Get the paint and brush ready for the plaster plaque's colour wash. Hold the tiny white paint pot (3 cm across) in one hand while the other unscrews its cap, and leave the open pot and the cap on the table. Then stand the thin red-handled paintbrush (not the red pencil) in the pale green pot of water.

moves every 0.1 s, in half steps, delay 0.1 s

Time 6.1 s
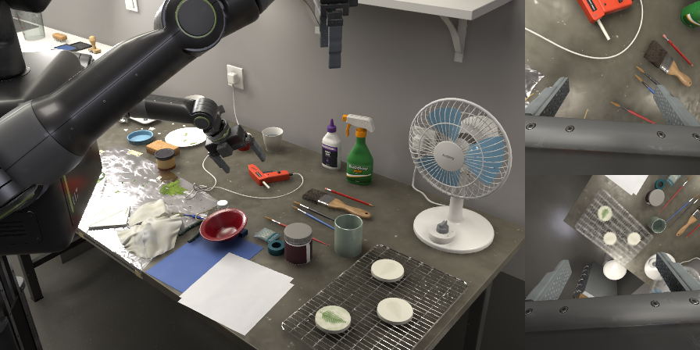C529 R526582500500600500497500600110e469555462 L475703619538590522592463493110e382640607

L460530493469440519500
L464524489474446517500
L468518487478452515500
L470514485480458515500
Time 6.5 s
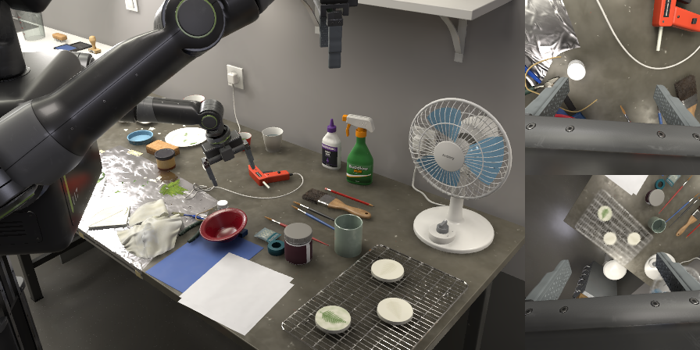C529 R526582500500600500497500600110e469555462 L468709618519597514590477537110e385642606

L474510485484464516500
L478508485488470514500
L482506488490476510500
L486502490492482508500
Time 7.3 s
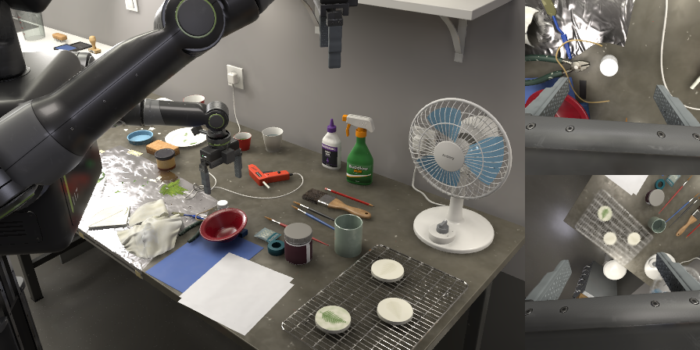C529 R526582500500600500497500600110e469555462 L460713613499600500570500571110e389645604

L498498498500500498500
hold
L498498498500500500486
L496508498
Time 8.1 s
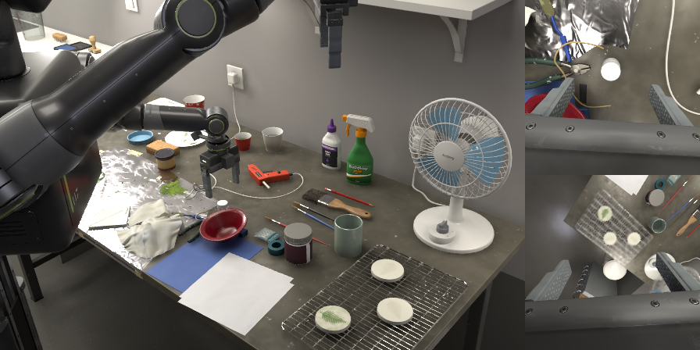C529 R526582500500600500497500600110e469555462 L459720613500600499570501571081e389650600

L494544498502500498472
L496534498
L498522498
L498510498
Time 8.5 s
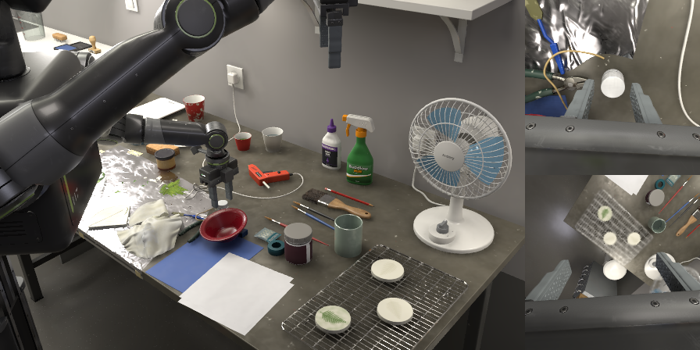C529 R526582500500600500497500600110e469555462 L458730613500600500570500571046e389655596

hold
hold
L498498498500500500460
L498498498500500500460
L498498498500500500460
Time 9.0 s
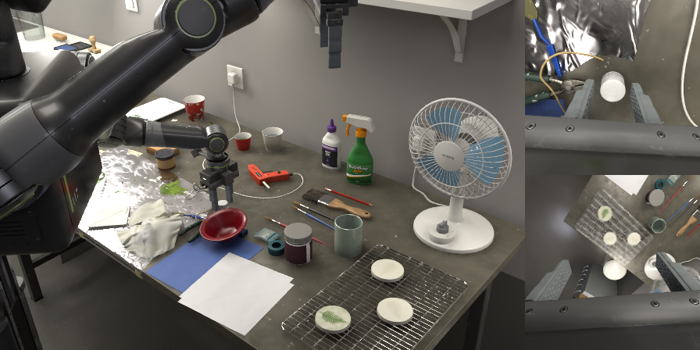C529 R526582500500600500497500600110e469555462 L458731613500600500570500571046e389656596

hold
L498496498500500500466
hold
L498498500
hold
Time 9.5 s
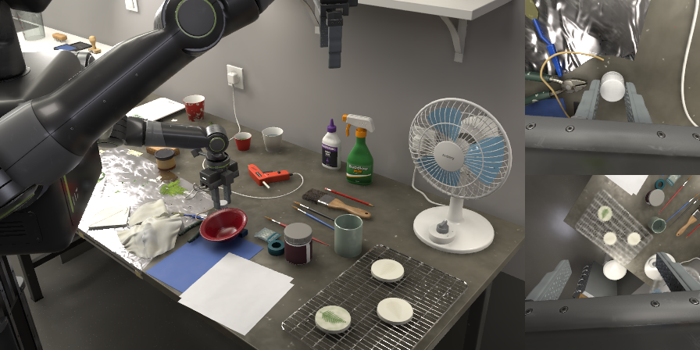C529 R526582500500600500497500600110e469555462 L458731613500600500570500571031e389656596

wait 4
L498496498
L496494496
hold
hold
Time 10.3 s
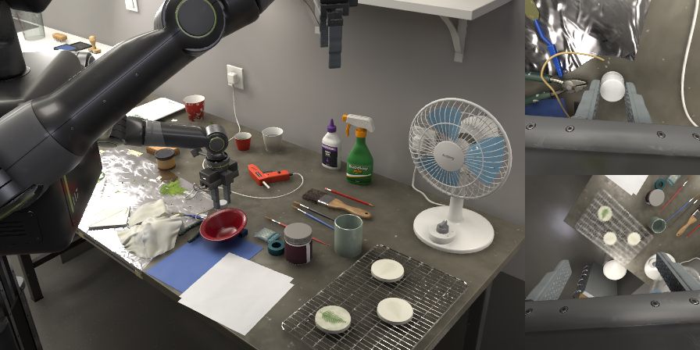C529 R526582500500600500497500600110e469555462 L458730613500600500570500571031e389655596

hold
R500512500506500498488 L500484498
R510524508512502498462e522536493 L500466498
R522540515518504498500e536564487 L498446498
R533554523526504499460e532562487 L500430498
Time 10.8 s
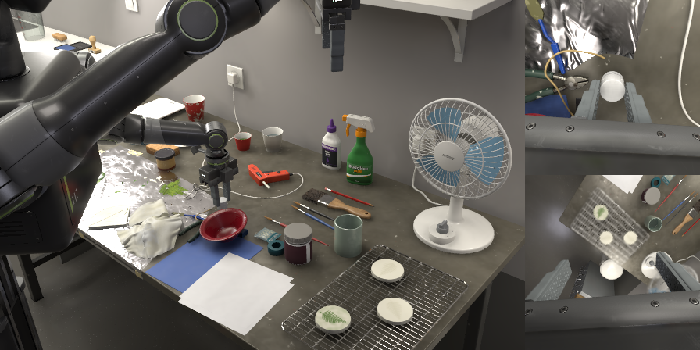C529 R528586503501600506498494600100e473562460 L458726613500600500570500571031e388651600

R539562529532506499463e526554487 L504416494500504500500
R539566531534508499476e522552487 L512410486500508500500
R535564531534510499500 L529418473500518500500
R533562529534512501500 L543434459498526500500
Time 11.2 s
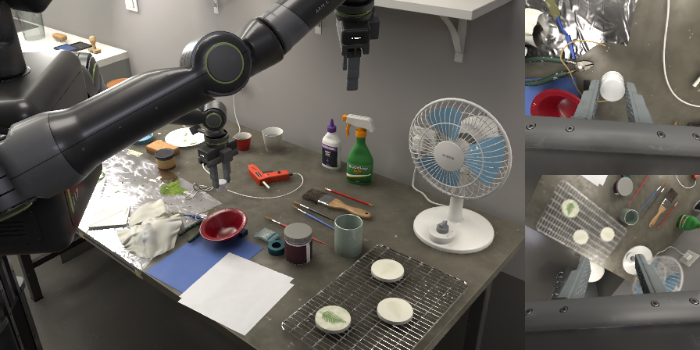C529 R537598509502597526502474597055e478571457 L460709612500600500572499569032e387642606

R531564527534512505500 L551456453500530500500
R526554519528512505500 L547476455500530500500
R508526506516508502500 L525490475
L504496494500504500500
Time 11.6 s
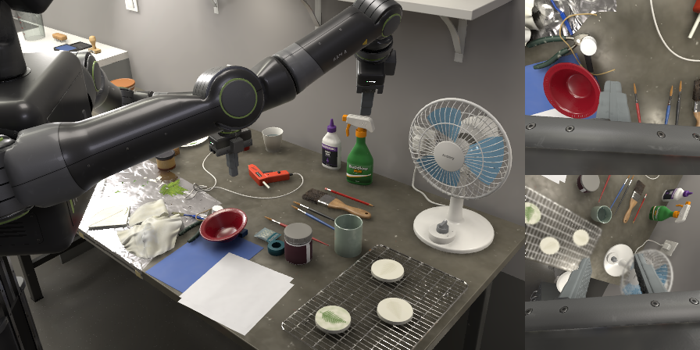C529 R546613516503587549513451586055e482584454 L472699602500600500586500551000e398646604

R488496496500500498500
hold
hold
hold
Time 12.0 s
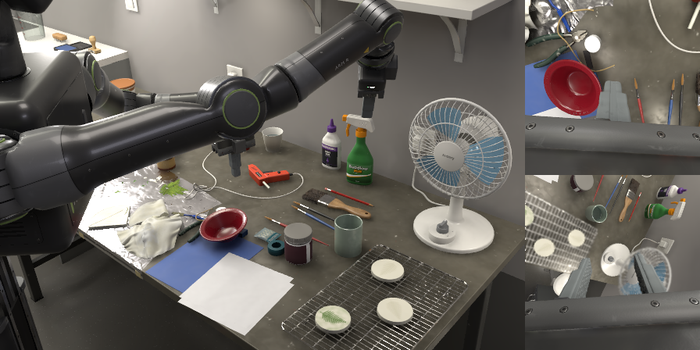C529 R546612516503587550512450586055e482585454 L471699602500600500586500550000e398646604

L492508498500504500510
L482518500500508500523
R490498496 L472532501500514500500
L464544501500520500540
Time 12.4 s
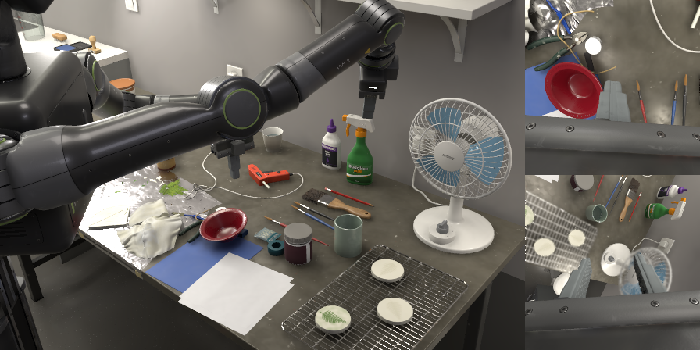C529 R546612516503587550513450586055e482584454 L469702602500600500589500546000e395647603

L458556501502524500540
L456562501502524500537
L464560501500518500500
L478552501500512500500
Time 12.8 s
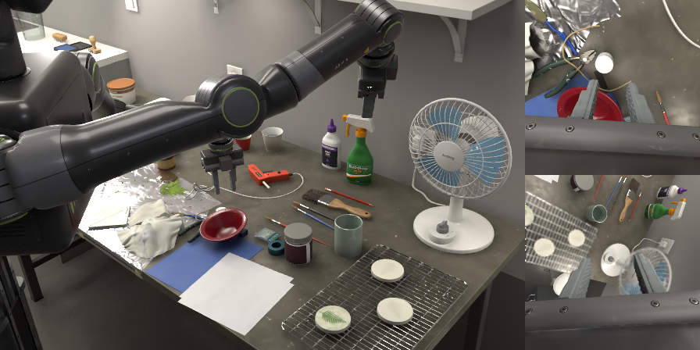C529 R546612516503587550512450586055e482584454 L460716603500600500595500530050e387652599

L488538500
L494524498500502500500
L498512498
hold
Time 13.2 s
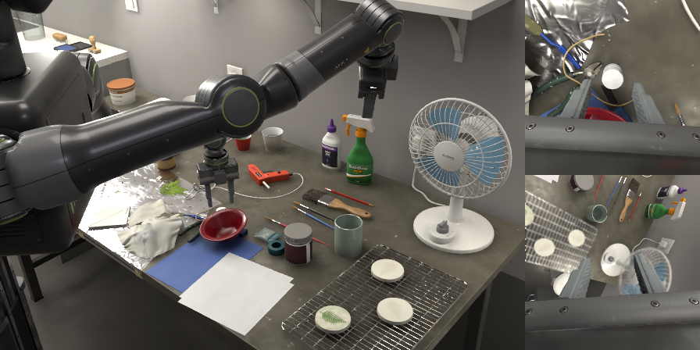C529 R546612516503587550512450586055e482584454 L458724603499600499597501526052e387656596

hold
L498496498
L498498498
L498506498502500498500
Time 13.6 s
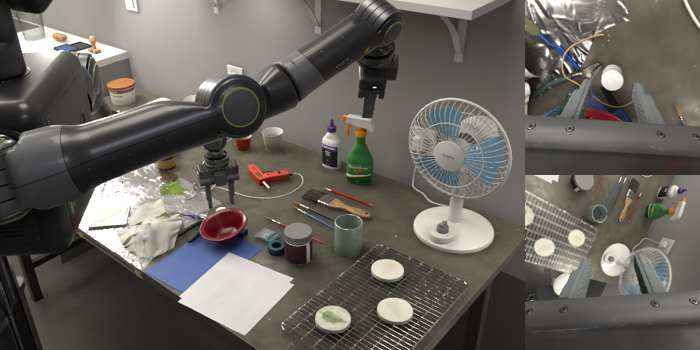C529 R546612516503587550512450586055e482584454 L458724603499600500597501526052e387656596

L498516500502500498496
L496522500
L498526498500500500494
L498522498
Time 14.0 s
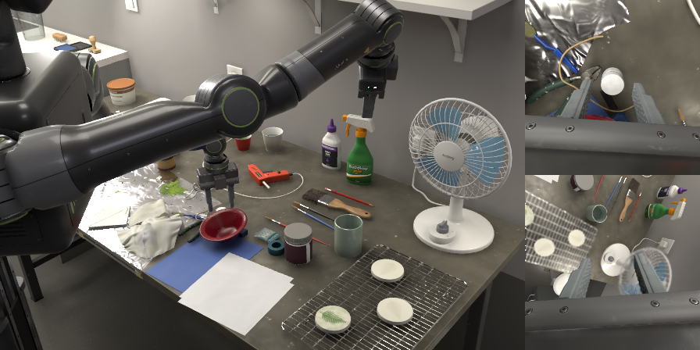C529 R546612516503587550512450586055e482584454 L458728603500600500597500526052e387658593

L498516498
hold
hold
L498498500500500498460
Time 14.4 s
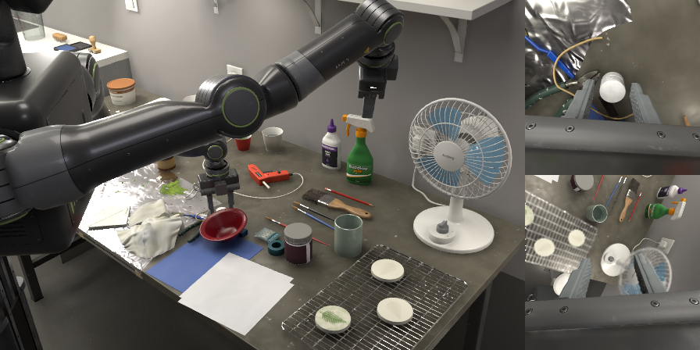C529 R546612516503587550512450586055e482584454 L458731603500600500597500526046e387660592

L498498498500500498460
L498498498502500500468
hold
L498498498500500500500
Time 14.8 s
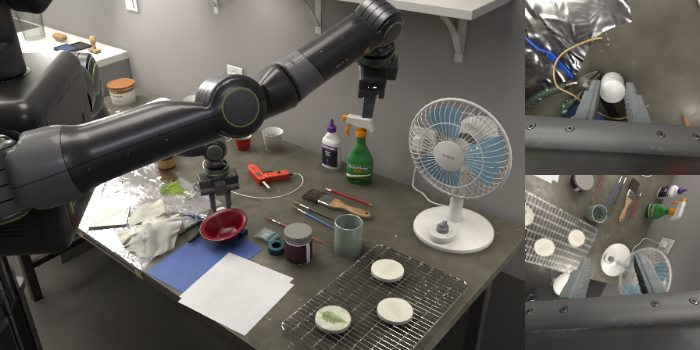C529 R546612516503587550512450586055e482584454 L458731603501600501597499526030e387660592

hold
hold
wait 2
R494508492502498494500 L498482500
R494520486502496488500 L498464500
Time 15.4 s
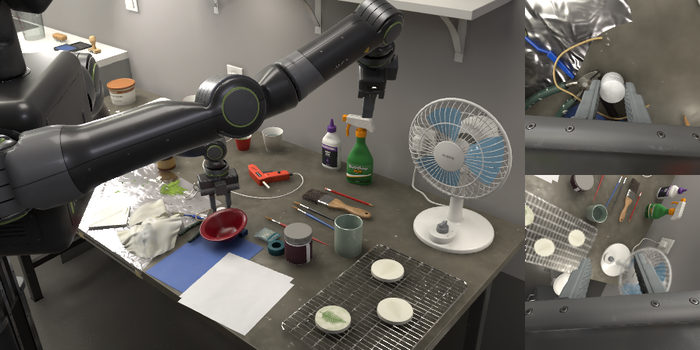C529 R546613516505586550511450586055e483588453 L458730603501600501597499526030e387659593

R495536480504492482500 L500442498
R497546478507490476500 L502422494
R497552476509490472500 L512410486500496500500
R497554474509488468500 L527410477500492500500
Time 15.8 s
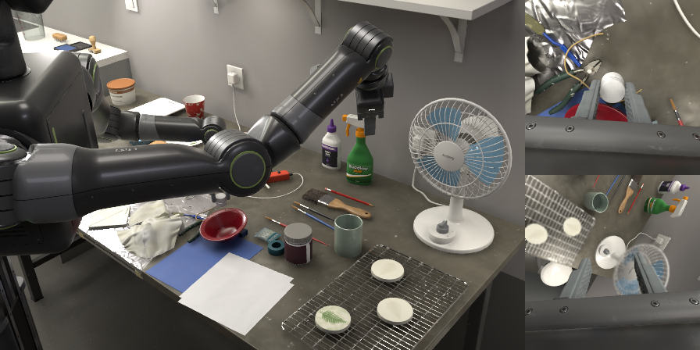C529 R546623512516582555496445583055e482614449 L460714602501600501596499527030e386650600

R497556474509488466500 L549428461500488500500
R497558474509488468500 L567450448498484500500
R495560476509488468500 L578470440498482500500
R493558476509488466500 L580484438500482500500
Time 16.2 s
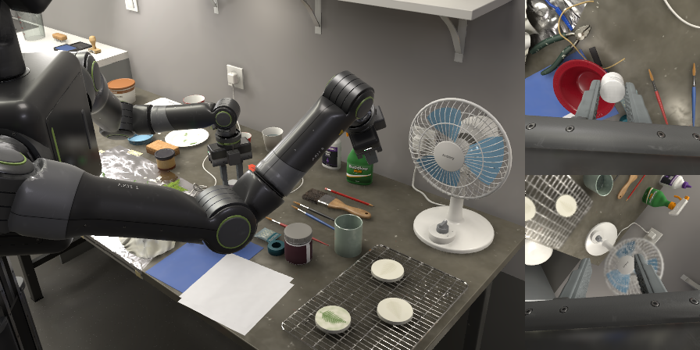C529 R546634507528574561477443579055e476631446 L471703594501600500593499536030e396652600

R491556476509486466500 L580492436502482500500
R489556478509486466500 L580492434502482500500
R487556480509488466500 L578490432500480500500
R485558480509488466500 L576490430500480500500
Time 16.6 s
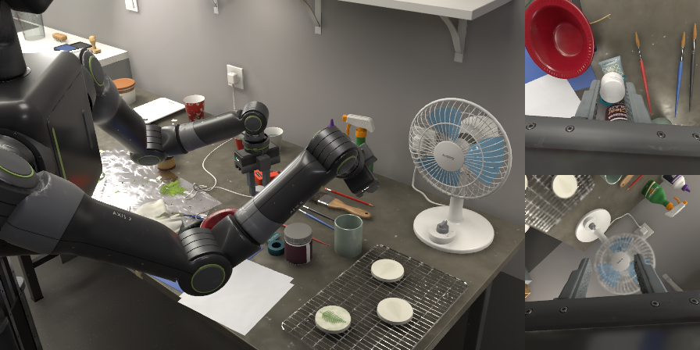C529 R544649502541558570452448571055e461654443 L492701578500600500586500552030e421665581

R484556482509488468500 L570490428500480498500
R482556482509488468500 L566490424500480498500
R481556479509488466500 L560490420500480500500
R479556479509486466500 L556490413502478500500
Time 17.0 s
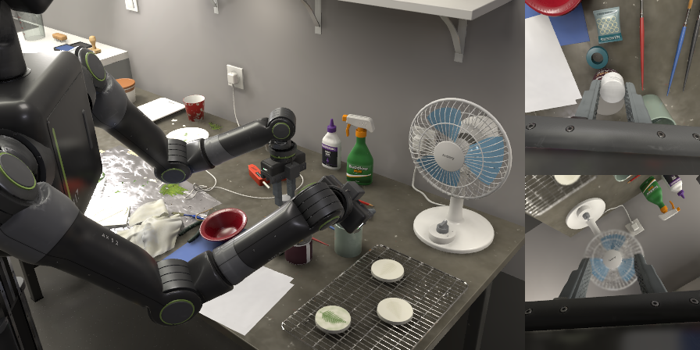C529 R541662498547542578434458562055e448666439 L508699561500600500577500564030e438667563

R476554481509486466500 L552490409502478498500
R474554483511488466500 L546490407500480498500
R472556483509488466500 L540490405500480500500
R470556485509486466500 L534490405500480500500
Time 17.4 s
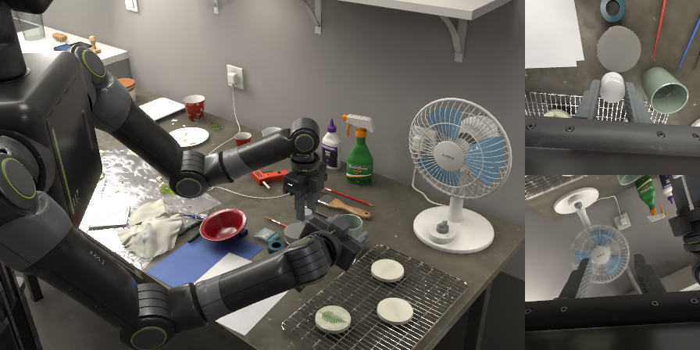C529 R536675494547524585419473552055e438674434 L519698541500600501565499576030e450666545

R470554485509486466500 L531490403500480498500
R470552485509488468500 L527490399500480498500
R470548487507490470500 L525490399500480500500
R472542489507490472500 L523490403498480500500
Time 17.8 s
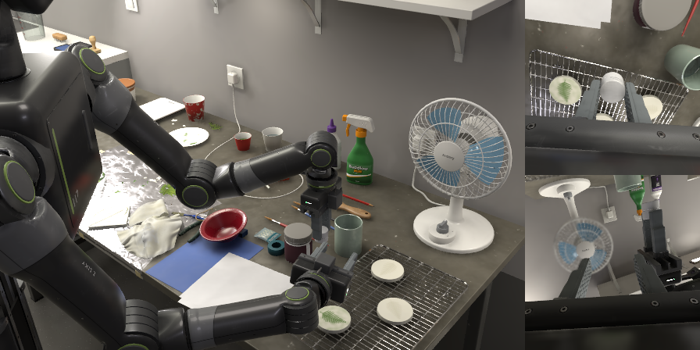C529 R530686492543509590411489544055e434676430 L525696521500600501554499584030e455663532

R478530491505492480500 L520490410498480498500
R484518494502496486500 L516492424500484500500
R490508498 L511494444500490500500
L507494464500492498500
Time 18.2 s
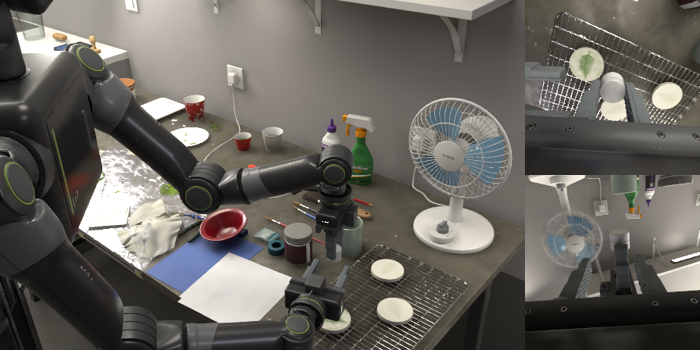C529 R527692490540500592408500540055e433677427 L530695502499600501542499591030e460657518

L502496484
hold
hold
hold
hold
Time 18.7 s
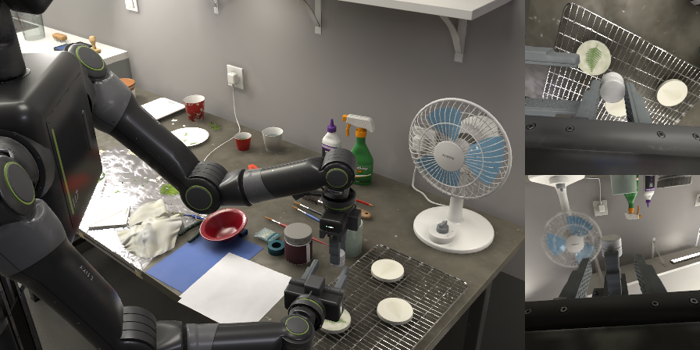C529 R526692490540500592408500540055e433677427 L531694499500600501539499592030e461656515

R496496500
L496500502
hold
hold
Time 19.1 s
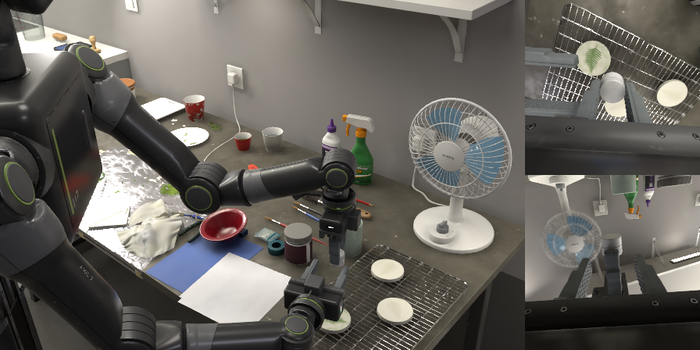C529 R526692490540500592408500540055e433677427 L530695499500600501539499592030e460656515

hold
R502498510
R505496522500498500495
R511496530
R513496536500500498493
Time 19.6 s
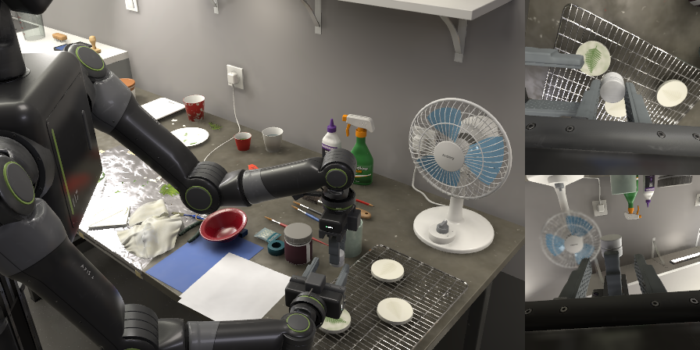C529 R527692492539500592408500539055e435676428 L530695499500600501539499592030e460656515

R513498536
R511498530500500500497
R507498524
R506496518
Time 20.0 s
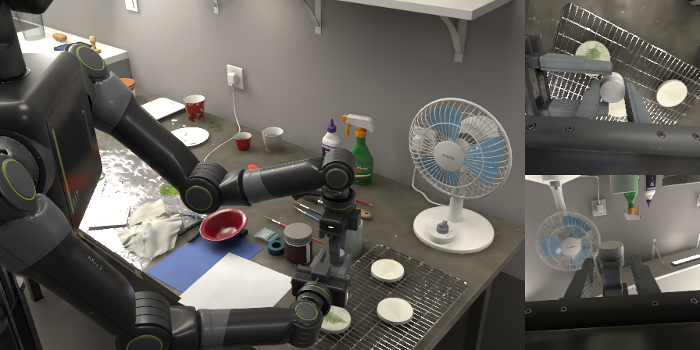C529 R531692500539500592408500539046e441673433 L531695500500600501539499592030e460656515

R502496510
hold
hold
R496498500500500500460
R496498500500500500460
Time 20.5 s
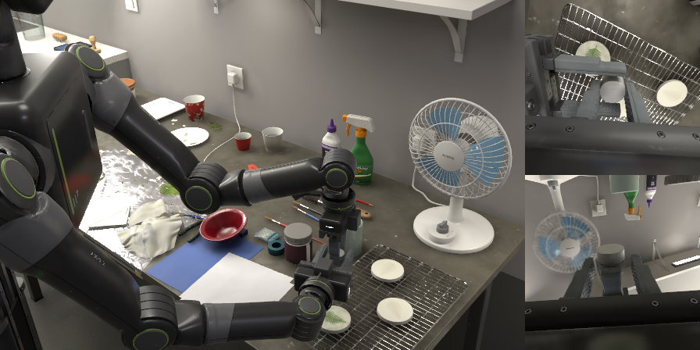C529 R532692503539500592408500539046e441672434 L531695499500600501539499592030e460656515

R498498500500500500460
hold
R498498498
R496498498500500500464
hold
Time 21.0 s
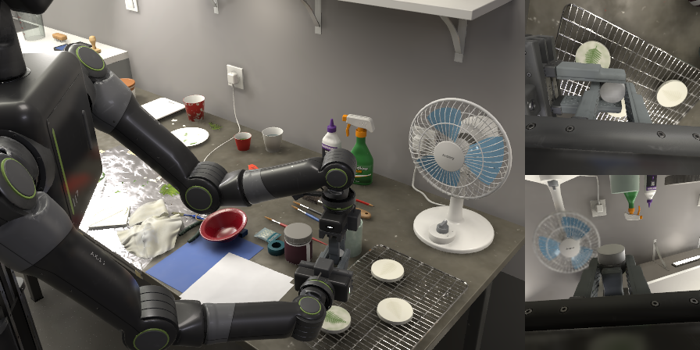C529 R532692503539500592408500539031e442672434 L530695499500600501539499592030e460656515

hold
hold
hold
L498498502500500500515
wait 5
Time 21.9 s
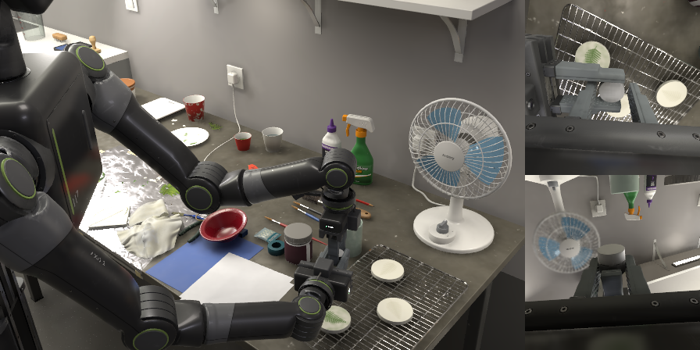C529 R532692502539500592408500539030e441672434 L531695500500600501539499592045e460656515

L498490498
L498474498
L496456500
L496438500500502500500
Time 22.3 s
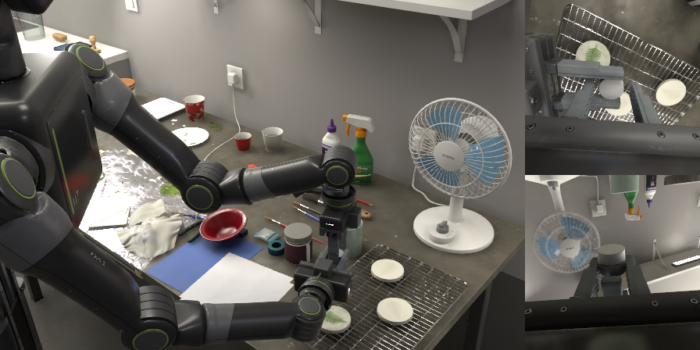C529 R532692502539500592408500539030e441672434 L531691500500600501539499592045e461655515

L498442498500512500500
L498466498500524500500
R498498500504500508500 L496488500500532502503
R498498500509500522500 L498496500500536500500
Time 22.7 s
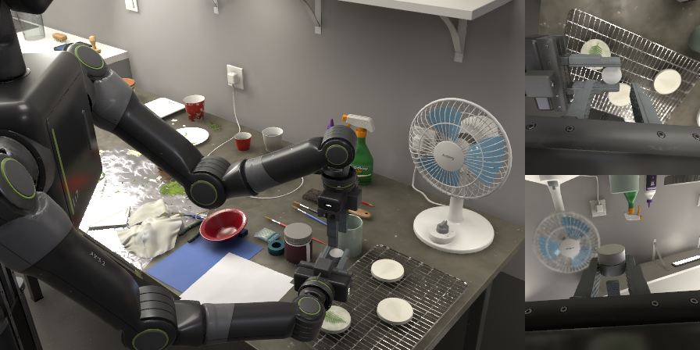C529 R532692502539500592408500539030e441672434 L531682499500600501548499588045e463653515

R498498500519500545500 L498498500500536500500
R496498500530500569500 L498498500500536500500
R496496500538500583500 L498496500500534500500
R496496500538500589500 L498498500500534500500
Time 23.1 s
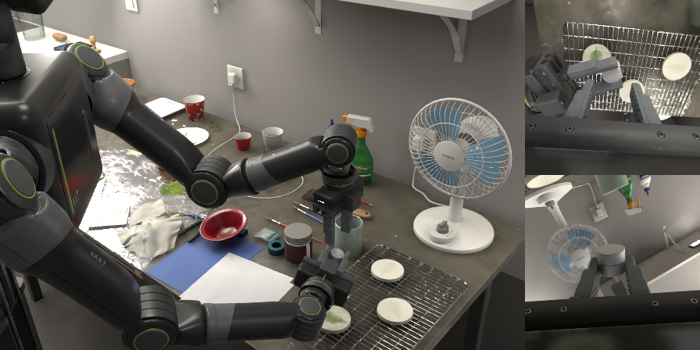C529 R532692502539500592418455535030e441672434 L531681500500600501573499569048e464652515

R498498500538500589500 L498498500500534500500
R498498500538500589500 L496500500500536500500
R498496498540500589500 L496500500500536500500
R496496498540500587500 L498500500500534500500
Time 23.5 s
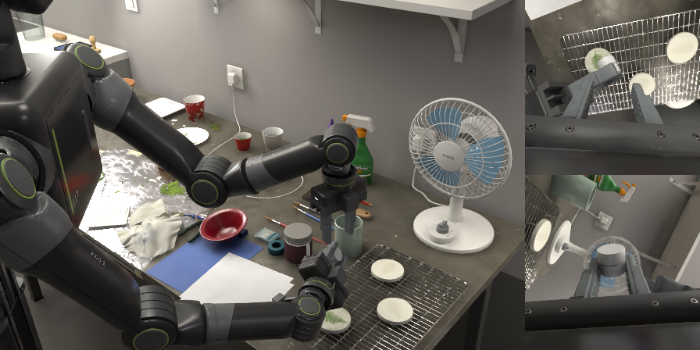C529 R532692503539500592460410517030e441672434 L531681500500600501587500549048e464652515

R496498500538500589500 L498498500500534500503
R496498500538500589500 L498500500500534500500
R498498500538500589500 L498500500500534500500
R498498500538500589500 L498500500500536500500
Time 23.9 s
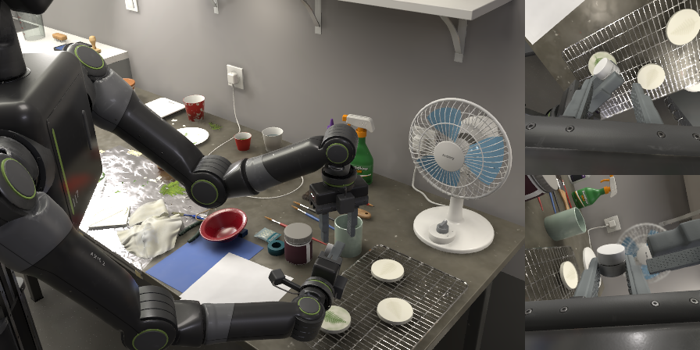C529 R532692502540500592535407485030e441672434 L531682500500600501598500521051e464652515

R498496500538502589500 L498500500500536500500
R496498500538502587500 L498500500500534500500
R496498500540500587500 L496500500500534500500
R498496500540500589500 L496500500500534500500
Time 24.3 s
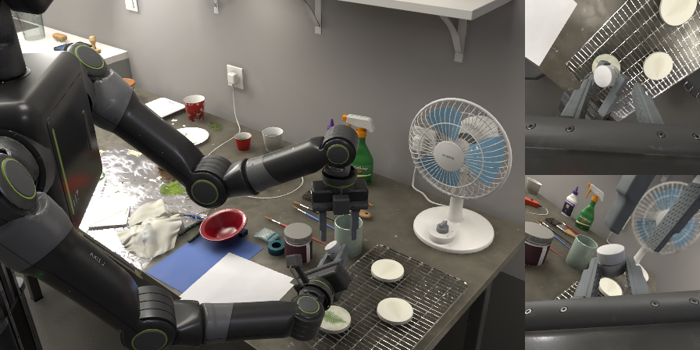C529 R532692503540500592583458464030e441672434 L531682500500600501600500493051e464652515

R498502498530500569500 L498500500500536500503
R496514498513500532500 L498500500500536500500
R496528498 L498500500500534500500
R498540500 L498500500498534500500
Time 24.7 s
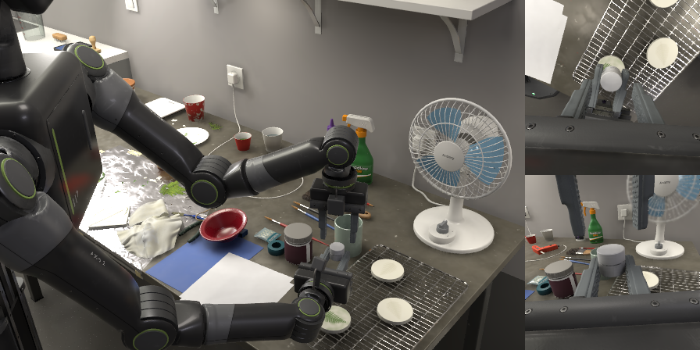C529 R532694502540501592592500460030e442672434 L531682500500600501595500469051e464652515

R498540500 L496502500498532500500
R498530500 L496502502500528500500
R498518500 L496500500500524500500
L498498500500516500500
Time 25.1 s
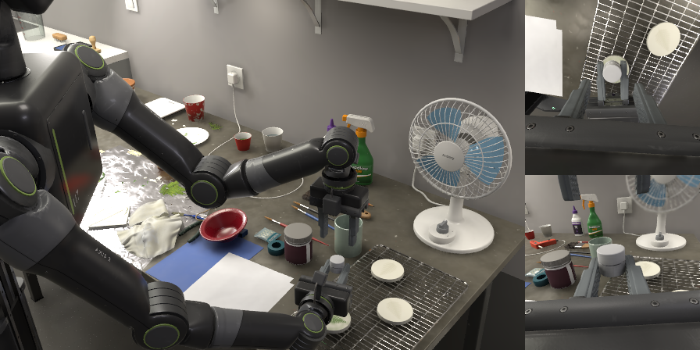C529 R532702502540500592592500460030e447669433 L531683500500600500585500447054e463653516

L498506500500508500500
L496520500
L496528500
L498530500
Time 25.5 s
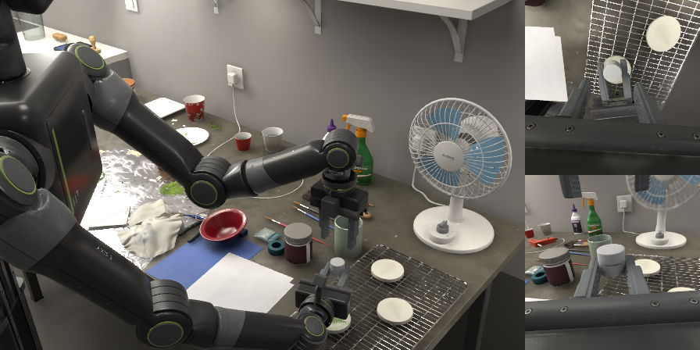C529 R532704502540501592592500460030e448668433 L531686500500600500580500440054e463654516

L498522500
hold
hold
hold
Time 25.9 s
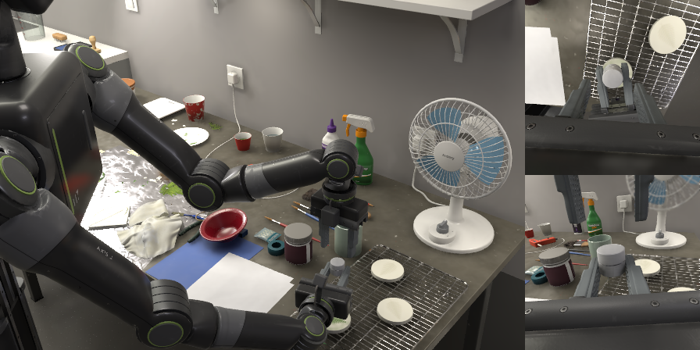C529 R532704503540501592592500460030e448668433 L531690500499600500580500440054e462655516

hold
hold
R494496498 L498498498
hold
hold
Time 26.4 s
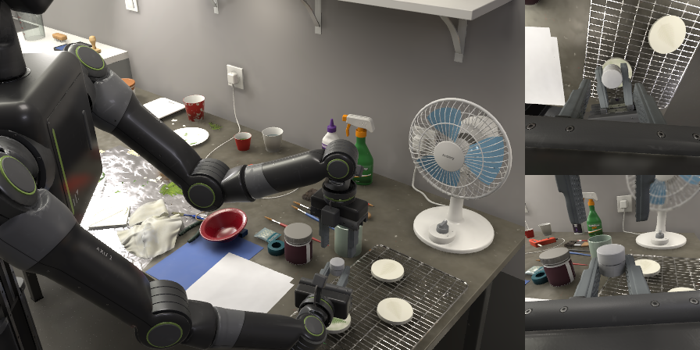C529 R532703502540501592592500460030e447669433 L531690500500600500580500440054e462655515

hold
L496508500500502500497
L494520500
L494530498500500498500
